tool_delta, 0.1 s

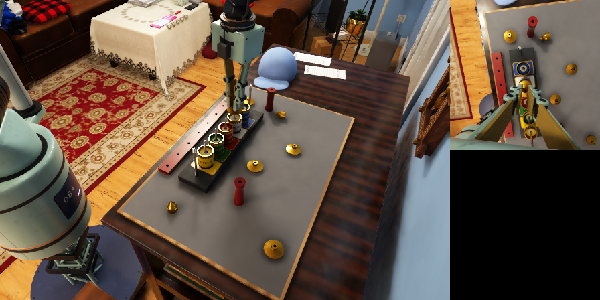R 34 552 762, 0 100 0, 72 0 -70, 14. Camera 707, 0 71 70, 100 0 0

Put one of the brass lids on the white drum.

R500500518500500500495
